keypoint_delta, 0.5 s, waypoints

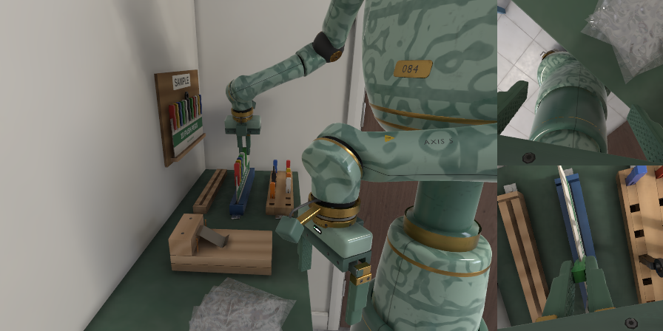R -18 285 966, 3 97 24, 99 0 -12, 13. L 115 331 373, 0 100 0, -39 0 92, 110. Base. Camera 1245, -1 33 94, 100 2 0

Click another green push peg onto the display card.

R500500500477499503523499498 L500500500 B500500500
